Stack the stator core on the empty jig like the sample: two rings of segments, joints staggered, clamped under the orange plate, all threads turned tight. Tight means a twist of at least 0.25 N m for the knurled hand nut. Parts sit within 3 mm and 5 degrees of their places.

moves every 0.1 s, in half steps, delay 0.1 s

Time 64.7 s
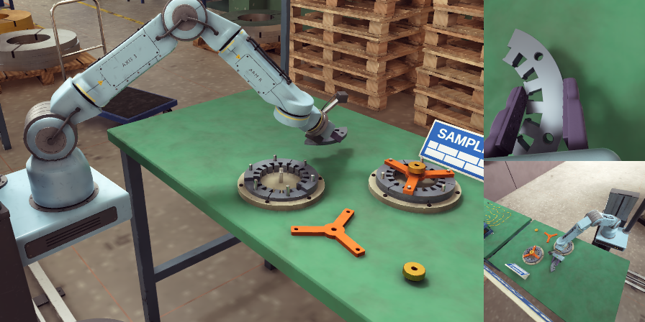C527 R556647561565563542554500416038e461563548

R439488420502538501500
R436500417500538502500
R434500416500540500500
R435500419500540500500
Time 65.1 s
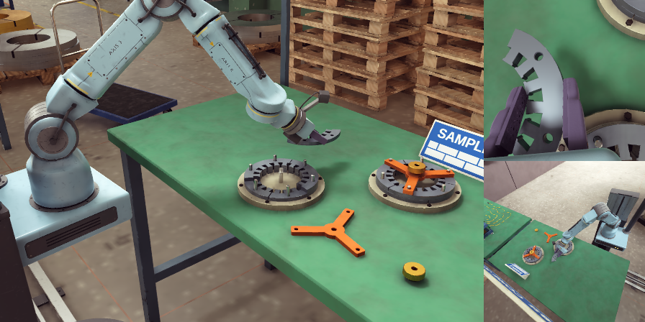C527 R543643544574563523530500404038e451552549

R434500417500538500500
R434498416500538500500
R434500417500540500500
R432502418500540500500
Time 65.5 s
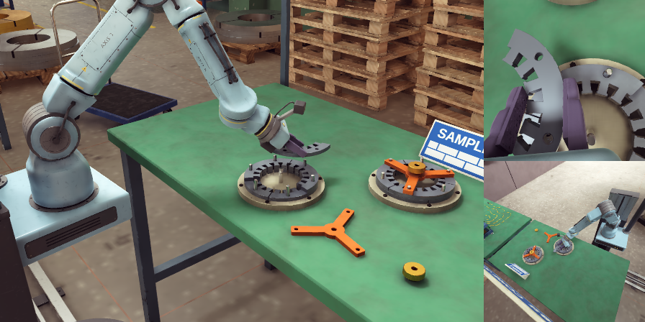C527 R529643526577563501501500400038e445548553

R435500419500538500500
R440498426500534500500
R453498442500528500500
R467500459500520500500e498498500
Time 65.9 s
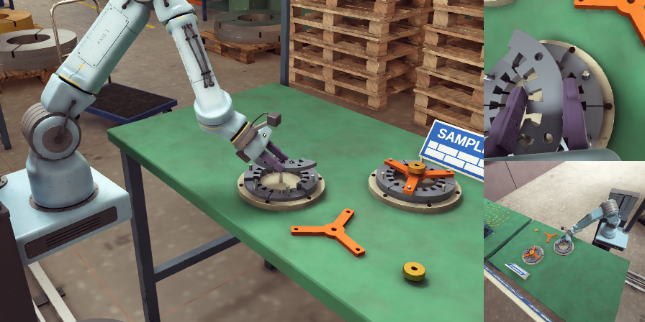C527 R515643509575563480473500404038e442546555

R479500472500514500500e500500498
R486500485e500500498
R492498494500504498500
hold
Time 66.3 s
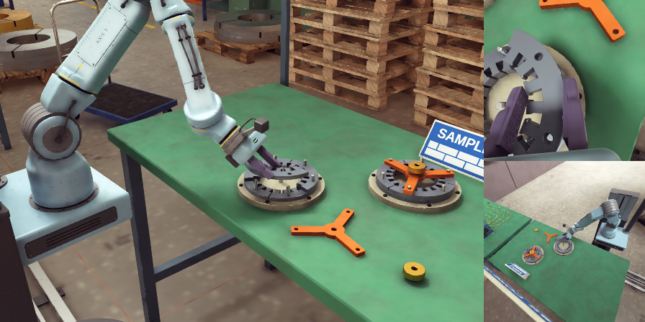C527 R510643502572564471463500407038e442546555

hold
hold
R500508502
R499518504
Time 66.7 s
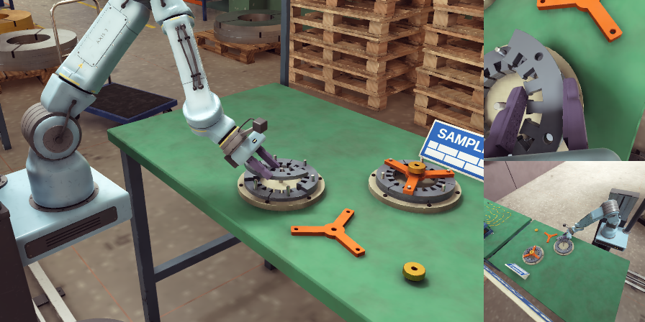C527 R510643502572563470462500408038e442546556

R499520502
R498518500
R500516500
R500518500
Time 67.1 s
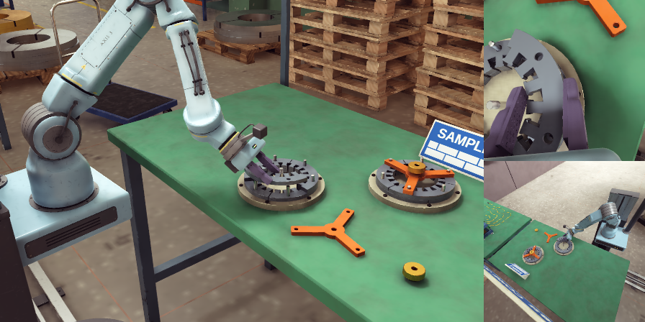C527 R509647502572563470462500407038e445550558

R498526500
R500534500
R500530500
R500514500
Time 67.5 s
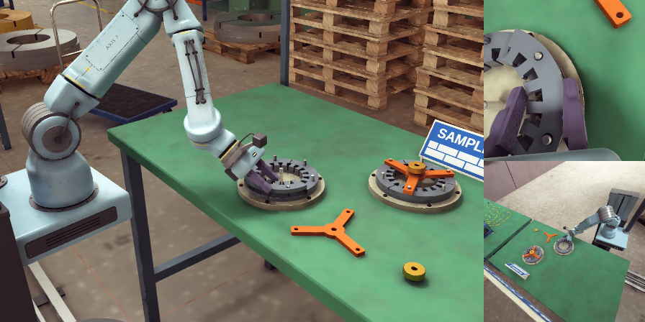C527 R509653502572563470462500408039e449554559

hold
R500500500
hold
hold
R500500500500500500515
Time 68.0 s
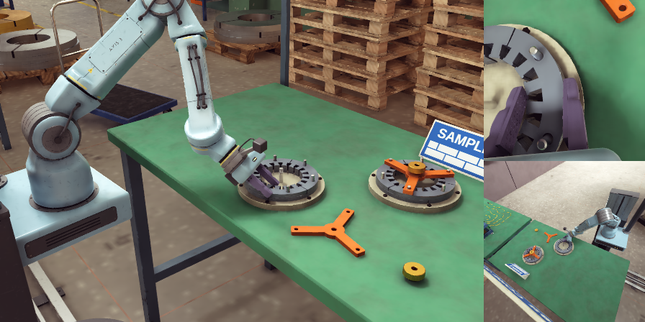C527 R509655502572563470462500408038e451556559

hold
hold
hold
hold
